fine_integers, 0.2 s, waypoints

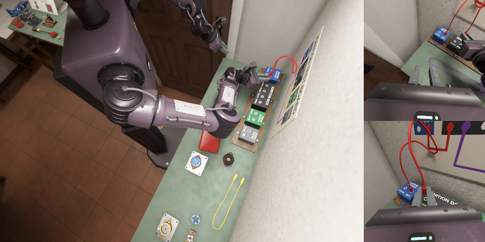R 665 -29 995, 92 -7 -39, -7 -100 1, 10. L 510 169 1059, 61 -9 -78, -14 -99 0, 23. Base. Camera 237 -478 1759, -6 40 -91, 96 -22 -16
66465,-2898,99496,25756,-879,17083,1023,50998,16932,105912,29159,-1978,10115,2320,0,0,0

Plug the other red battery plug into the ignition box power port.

67594,-2598,98154,24889,-2358,17117,0,50951,16956,105788,29207,-1959,10063,2320,2,1,0
